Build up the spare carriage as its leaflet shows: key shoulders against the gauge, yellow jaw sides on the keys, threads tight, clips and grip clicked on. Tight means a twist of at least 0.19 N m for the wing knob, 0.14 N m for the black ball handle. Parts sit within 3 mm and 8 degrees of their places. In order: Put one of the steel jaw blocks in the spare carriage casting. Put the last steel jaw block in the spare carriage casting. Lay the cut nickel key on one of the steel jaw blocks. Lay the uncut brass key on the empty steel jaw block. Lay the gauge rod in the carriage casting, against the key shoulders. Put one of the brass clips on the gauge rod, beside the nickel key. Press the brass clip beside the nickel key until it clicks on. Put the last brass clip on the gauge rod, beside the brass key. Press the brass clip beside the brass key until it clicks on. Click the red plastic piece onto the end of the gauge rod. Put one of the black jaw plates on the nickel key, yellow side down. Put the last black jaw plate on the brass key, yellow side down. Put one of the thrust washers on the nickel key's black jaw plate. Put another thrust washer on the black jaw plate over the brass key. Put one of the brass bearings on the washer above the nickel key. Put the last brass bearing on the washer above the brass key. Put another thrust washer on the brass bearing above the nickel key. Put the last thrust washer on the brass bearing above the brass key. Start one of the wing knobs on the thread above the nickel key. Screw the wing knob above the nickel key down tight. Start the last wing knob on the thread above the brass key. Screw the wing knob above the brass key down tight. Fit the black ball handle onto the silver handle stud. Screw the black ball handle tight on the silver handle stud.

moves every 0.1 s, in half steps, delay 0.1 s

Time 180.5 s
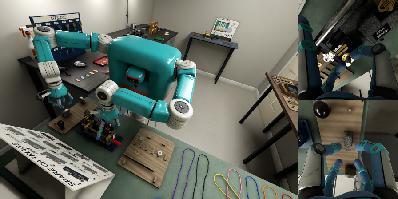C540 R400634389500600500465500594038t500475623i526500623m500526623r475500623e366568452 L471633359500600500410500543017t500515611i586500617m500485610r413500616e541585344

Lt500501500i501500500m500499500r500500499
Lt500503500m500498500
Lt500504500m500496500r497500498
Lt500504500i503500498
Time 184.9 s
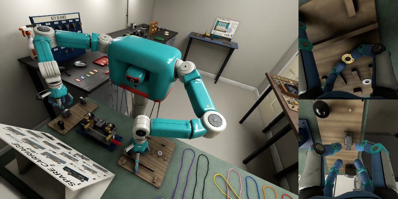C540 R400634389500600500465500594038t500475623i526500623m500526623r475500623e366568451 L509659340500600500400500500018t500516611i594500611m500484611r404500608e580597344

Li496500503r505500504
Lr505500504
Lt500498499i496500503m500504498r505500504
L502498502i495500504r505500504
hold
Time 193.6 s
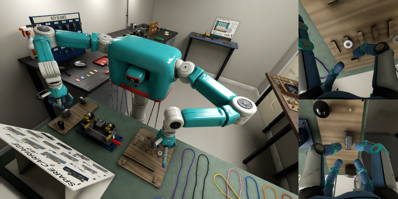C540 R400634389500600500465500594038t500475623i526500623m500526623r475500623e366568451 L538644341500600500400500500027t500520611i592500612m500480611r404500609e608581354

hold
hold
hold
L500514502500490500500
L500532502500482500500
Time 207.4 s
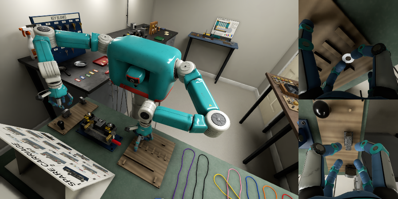C540 R400634389500600500465500594038t500475623i526500623m500526623r475500623e366568452 L514655359500600500409500542018t500516611i579500620m500484611r425500622e584596345

L505506477500526500500
L506508485500520500500
L503504491
L502502498
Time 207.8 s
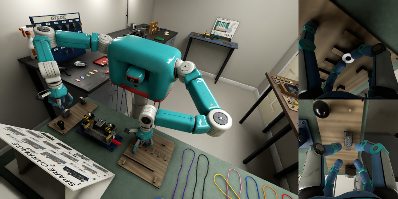C540 R400634389500600500465500594038t500475623i526500623m500526623r475500623e366568452 L515656355500600500418500557018t500516611i575500622m500484611r424500621e585594345

hold
L502502500500500500500
hold
Lt500497499m500505498r501500501
Lt500499499m500502499
Lt500501500m500499500r501500500
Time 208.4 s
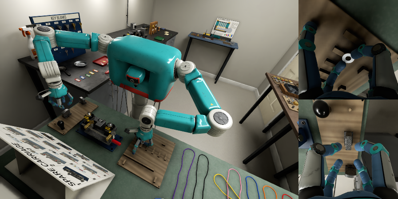C540 R400634389500600500465500594038t500475623i526500623m500526623r475500623e366568451 L515656354500600500418500558018t500516611i575500622m500484611r423500621e586594345

Lt500502500m500497500r501500500
Lt500503500
Lm500497500
Li502500499r499500500
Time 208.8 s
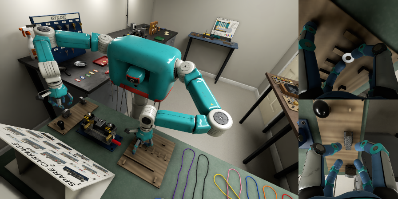C540 R400634389500600500465500594038t500475623i526500623m500526623r475500623e366568451 L515656354500600500418500558022t500517611i575500622m500483611r422500620e586594345

Lt500501500
hold
L500500502
hold
hold
Lr501500500
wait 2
L501500504t500495500i519500487m500504500r483500489
hold
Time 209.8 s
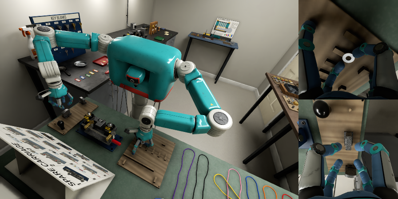C540 R400634389500600500465500594038t500475623i526500623m500526623r475500623e366568451 L515656354500600500418500558025t500519611i577500621m500481611r421500620e586594345

L501500504m500504500r485500490
Lt500496500m500505500
Lt500500499i502500499m500503498r499500499
Lt500500499i500500501r503500503
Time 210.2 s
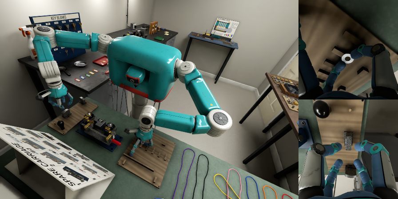C540 R400634389500600500465500594038t500475623i526500623m500526623r475500623e366568451 L515657354500600500418500557018t500515611i595500609m500484611r405500609e585594345

Li498500502r505500504
Lt500498499i495500504m500503499r505500504
Li495500504
L500496502i495500504r503500502
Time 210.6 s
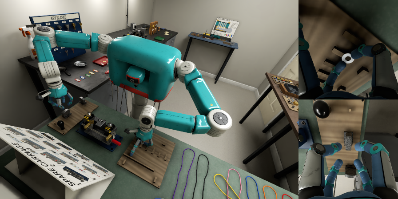C540 R400634389500600500465500594038t500475623i526500623m500526623r475500623e366568451 L515657354500600500418500557018t500516610i594500611m500485610r409500613e586594345

L500492502i495500504r503500502
L502478502
L502460502i497500502r503500502
L500436502
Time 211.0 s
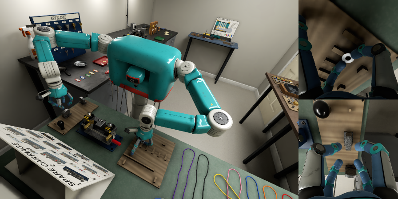C540 R400634389500600500465500594038t500475623i526500623m500526623r475500623e366568451 L515655355500600500418500557018t500515611i588500615m500485611r412500615e586593345

L498416502
L486410504
L473414508
L450432516500498500500
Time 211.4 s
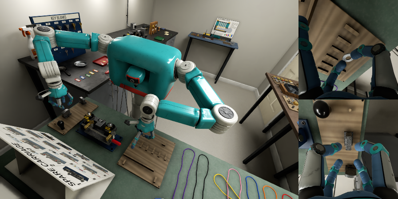C540 R400634389500600500465500594038t500475623i526500623m500526623r475500623e366568451 L514639355500600500418500557017t500515611i587500616m500485611r414500616e585585343

L426452521500494500500t500498499m500503498
L409468524500492500500
L399478528500492500500
L397482528500494500500
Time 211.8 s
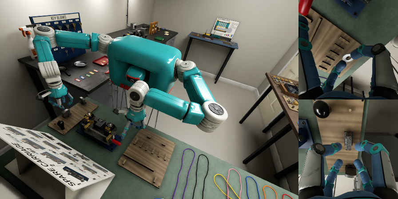C540 R400634389500600500465500594038t500475623i526500623m500526623r475500623e366568451 L499628358500600500416500554017t500515611i587500616m500485611r414500616e568581340

L397484530500494500500
L395484530498492500500
L395482528498492502500
L397482528500494502500
